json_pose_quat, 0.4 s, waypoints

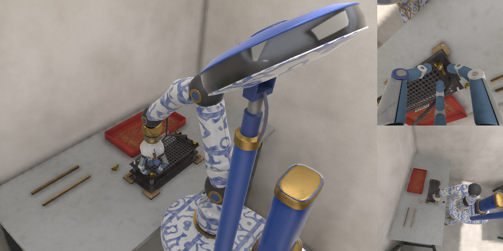R 387 -15 131, 0 0 -100, 90 43 0, 38, tips 0 -28 147, 22 12 147, -24 14 147. Base. Camera -315 699 1130, 48 -63 -61, -76 -64 7
{"arm": {"position": [0.387, -0.015, 0.131], "rotation": [0.001, 0.535, 0.845, -0.001], "gripper": 0.038, "thumb": [0.000, -0.028, 0.147], "index": [0.022, 0.012, 0.147], "middle": [-0.024, 0.014, 0.147]}, "base": [0.000, 0.000, 0.000]}

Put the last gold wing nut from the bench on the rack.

{"arm": {"position": [0.414, -0.012, 0.222], "rotation": [0.001, 0.405, 0.914, 0.001], "gripper": 0.037, "thumb": [0.000, -0.026, 0.146], "index": [0.022, 0.013, 0.147], "middle": [-0.022, 0.013, 0.147]}}
